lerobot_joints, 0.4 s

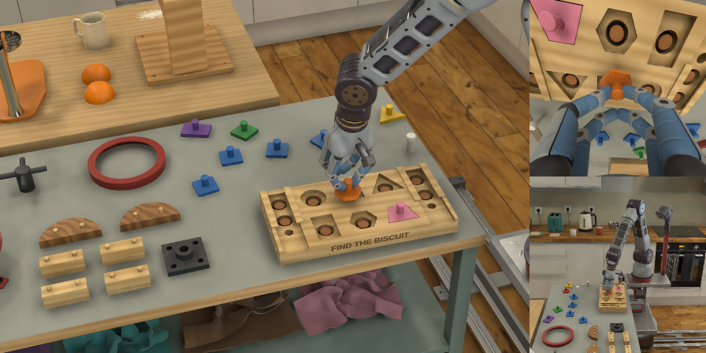R joints 37 15 126 -14 32 -34, 630 -298 84, 3 -18 -98, 99 14 0, 9, tips 18 -13 146, 18 12 146, -18 5 144, -18 -6 144. Torso joints 383. Base. Camera 1068 931 1126, -17 -76 -62, -97 26 -5
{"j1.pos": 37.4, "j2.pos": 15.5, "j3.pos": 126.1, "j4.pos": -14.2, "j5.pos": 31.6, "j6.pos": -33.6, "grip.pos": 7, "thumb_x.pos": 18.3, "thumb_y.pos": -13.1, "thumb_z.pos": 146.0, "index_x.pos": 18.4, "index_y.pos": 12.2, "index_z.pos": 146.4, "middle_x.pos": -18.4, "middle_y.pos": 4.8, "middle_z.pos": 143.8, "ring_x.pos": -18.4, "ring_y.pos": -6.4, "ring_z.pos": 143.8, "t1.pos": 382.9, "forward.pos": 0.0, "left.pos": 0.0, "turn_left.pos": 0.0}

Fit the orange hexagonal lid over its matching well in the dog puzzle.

{"j1.pos": 31.0, "j2.pos": 11.1, "j3.pos": 133.4, "j4.pos": -14.2, "j5.pos": 29.0, "j6.pos": -33.2, "grip.pos": 0, "thumb_x.pos": 18.3, "thumb_y.pos": -0.3, "thumb_z.pos": 140.7, "index_x.pos": 18.4, "index_y.pos": -6.4, "index_z.pos": 137.7, "middle_x.pos": -18.4, "middle_y.pos": -6.5, "middle_z.pos": 138.3, "ring_x.pos": -18.4, "ring_y.pos": 4.6, "ring_z.pos": 138.9, "t1.pos": 382.9, "forward.pos": 0.0, "left.pos": -0.1, "turn_left.pos": 0.0}
